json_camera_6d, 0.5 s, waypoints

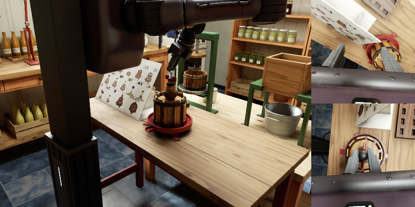R 67 -153 1113, -38 70 60, 61 -29 73, 18. L -19 -281 1267, 0 93 38, 95 12 -29, 75. Base. Camera 564, 1 -93 -38
{"right": {"position": [0.067, -0.153, 1.113], "rotation": [-0.692, -0.647, 0.320, 0.613, -0.293, 0.733], "gripper": 0.018}, "left": {"position": [-0.019, -0.281, 1.267], "rotation": [0.312, -0.360, 0.879, 0.950, 0.119, -0.288], "gripper": 0.075}, "base": [0.000, 0.000, 0.000]}

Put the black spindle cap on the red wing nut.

{"right": {"position": [0.067, -0.139, 1.118], "rotation": [-0.691, -0.647, 0.321, 0.614, -0.293, 0.733], "gripper": 0.000}, "left": {"position": [-0.019, -0.281, 1.267], "rotation": [0.312, -0.360, 0.879, 0.950, 0.118, -0.288], "gripper": 0.075}, "base": [0.000, 0.000, 0.000]}
